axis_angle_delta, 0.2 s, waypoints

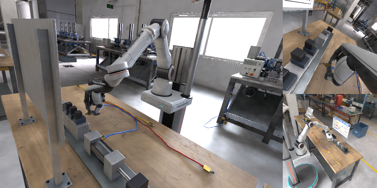R 673 15 49, 14 -1 -99, -2 -100 1, 1, tips 25 49 155, 26 79 158, 10 64 89, -15 61 80, -32 60 73. Base. Camera 1015 669 445, -69 -64 -35, -70 70 11

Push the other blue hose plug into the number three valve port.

position: 1.3 -0.1 -0.8; rotation: 0.54 -0.79 -0.31 0.5; gripper: 0.1; thumb: 0.1 0.9 -0.4; index: 0.1 -0.9 -0.5; middle: 0.0 0.0 0.0; ring: 0.0 0.0 -0.1; little: 0.1 0.0 0.1
base: 0.0 0.0 0.0
